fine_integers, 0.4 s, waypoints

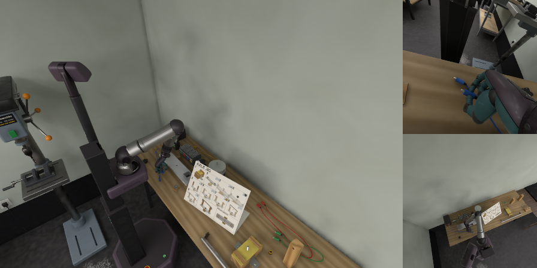R 312 92 38, 6 -26 -96, -94 30 -14, 0, tips 18 36 106, 18 57 108, 6 45 62, -10 43 56, -22 42 51. Base. Camera -151 -1053 1229, 49 66 -57, 79 -62 -3
31198,9182,3821,17571,-24480,3855,22,1789,3578,10568,1846,5725,10788,624,4475,6233,-1036,4255,5589,-2187,4156,5103,0,0,0

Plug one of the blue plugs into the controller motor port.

32669,10082,4451,20761,-22342,7466,0,2086,5764,9125,2370,3653,9226,626,4479,6227,-1059,4288,5571,-2147,4152,5097,-36,25,6
